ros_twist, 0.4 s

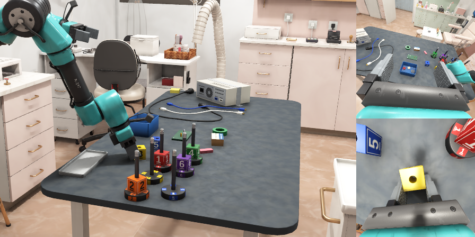R 671 -333 23, 41 -2 -91, -4 -100 1, 40. L 574 18 383, 88 -41 -22, -43 -90 -2, 94. Camera 392 -1702 563, 29 91 -29, 96 -29 3

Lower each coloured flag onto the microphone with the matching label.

right_twist: {linear: {x: -0.001, y: -0.002, z: 0.035}, angular: {x: 0.00, y: 0.00, z: -0.01}}
right_gripper: {position: 0.001}
left_twist: {linear: {x: 0.000, y: 0.000, z: 0.000}, angular: {x: 0.00, y: 0.00, z: 0.00}}
left_gripper: {position: 0.094}
